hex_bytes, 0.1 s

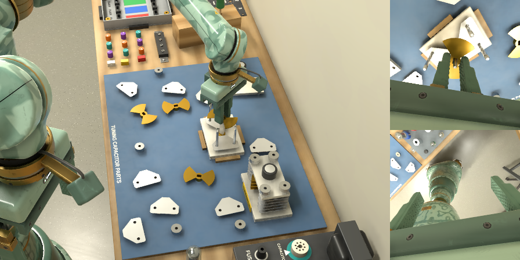R -178 557 362, 0 100 0, -30 0 -95, 110. L 64 913 899, 0 100 0, -65 0 -76, 16. Base. Camera 1864, 0 73 68, 100 0 0

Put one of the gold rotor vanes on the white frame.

8008008008008008000007FF7FE808800800800FF9800800800
